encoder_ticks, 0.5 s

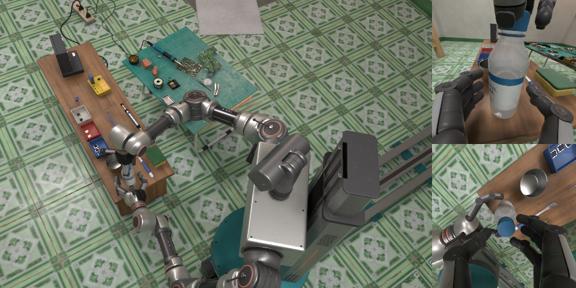R joints 69 30 -69 98 73 -102 140, 622 -176 460, 0 0 -100, 22 -98 0, 52, tips 0 -32 145, 23 30 146, 0 38 147, -23 17 145. L joints 32 5 -68 72 0 -3 122, 628 -173 352, 52 -83 -18, -85 -53 0, 76, tips 0 50 145, 23 -44 147, 0 -44 147, -23 -45 147. Torso joints 225. Base. Camera 247 589 1983, 2 -53 -85, -98 -16 8
2831,2389,1266,3164,2876,885,3644,52,0,-32,145,23,30,146,0,38,147,-23,17,145,2412,2110,1272,2872,2048,2017,3435,76,0,50,145,23,-44,147,0,-44,147,-23,-45,147,225,0,0,2048

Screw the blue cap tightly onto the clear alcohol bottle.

2984,2430,1188,3242,3029,894,3728,83,0,-51,145,23,48,146,0,51,147,-23,47,147,2368,2232,1276,3050,2028,1969,3461,106,0,63,145,23,-60,147,0,-60,147,-23,-61,147,225,0,0,2048
